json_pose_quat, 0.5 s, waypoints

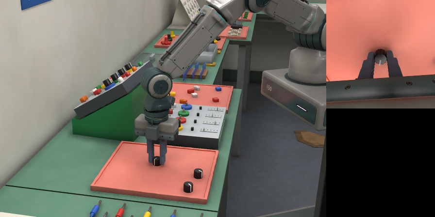R 647 167 810, -1 0 -100, -79 61 0, 22. Base. Camera 979 1271 1420, -28 -89 -37, -95 30 0
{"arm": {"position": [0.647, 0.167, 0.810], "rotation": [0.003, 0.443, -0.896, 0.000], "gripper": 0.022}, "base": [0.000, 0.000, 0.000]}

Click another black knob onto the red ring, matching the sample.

{"arm": {"position": [0.577, 0.065, 0.864], "rotation": [0.001, 0.166, -0.986, 0.001], "gripper": 0.000}}
